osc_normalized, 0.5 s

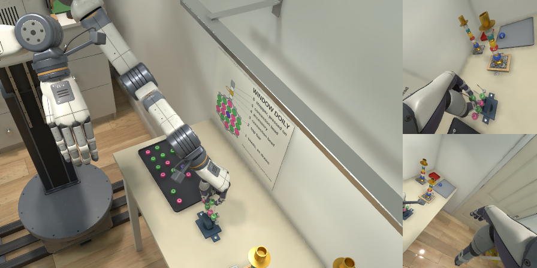R 619 91 494, 0 0 -100, 100 0 0, 96, tips 15 -12 123, 21 106 124, 4 106 125, -13 107 122, -28 104 102. L 702 387 156, 6 -6 -100, -70 -71 0, 5, tips 15 -32 124, 16 -60 125, 7 -45 63, -10 -42 56, -22 -42 51. Camera 1181 33 1095, -57 35 -74, 47 88 6

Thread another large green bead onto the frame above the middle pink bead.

[0.000, 0.000, 0.000, 0.000, 0.000, 0.000, -1.00, 0.000, 0.000, 0.000, 0.000, 0.000, 0.000, 0.000, 0.000, 0.000, 0.000, 0.000, 0.000, 0.000, 0.000, 0.000, 0.001, -0.001, -0.044, 0.000, 0.000, 0.000, 1.00, -0.005, 0.035, 0.012, -0.003, -0.032, 0.014, 0.000, 0.000, 0.000, 0.000, 0.000, 0.000, 0.000, 0.000, 0.000]
